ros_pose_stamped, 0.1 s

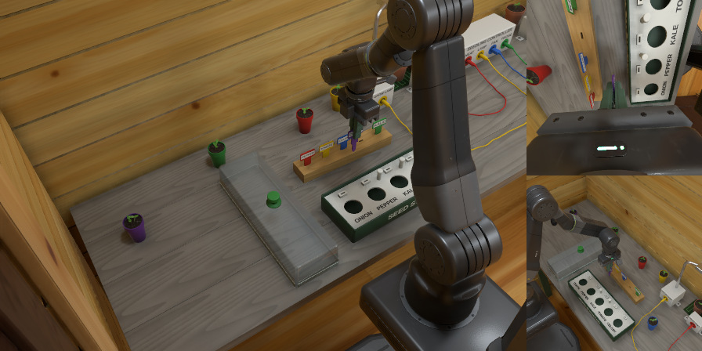R 499 -108 173, 0 0 -100, -100 1 0, 2. Base. Camera -254 555 1077, 61 -31 -73, -51 -86 -6
pose: {position: {x: 0.4988, y: -0.1085, z: 0.1727}, orientation: {x: -0.704, y: 0.710, z: -0.001, w: 0.001}}
gripper: {position: 0.0023}
base: {forward: 0.0000, left: 0.0000, turn_left: 0.000}

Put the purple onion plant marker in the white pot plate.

pose: {position: {x: 0.4665, y: -0.0681, z: 0.1751}, orientation: {x: -0.707, y: 0.707, z: 0.000, w: 0.000}}
gripper: {position: 0.0003}
base: {forward: 0.0000, left: -0.0002, turn_left: 0.000}
